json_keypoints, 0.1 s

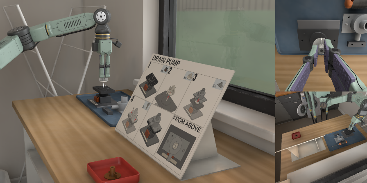R 763 35 144, 0 0 -100, -22 -98 0, 12. Base. Camera -21 -1272 403, 58 78 -22, 80 -60 0
{"arm": {"points": [763.5, 35.0, 264.1, 766.8, 50.1, 144.0, 760.0, 19.1, 144.1]}, "base": [0.0, 0.0, 0.000]}

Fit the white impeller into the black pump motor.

{"arm": {"points": [765.6, 42.6, 264.1, 767.9, 52.6, 144.1, 763.6, 33.1, 144.0]}}
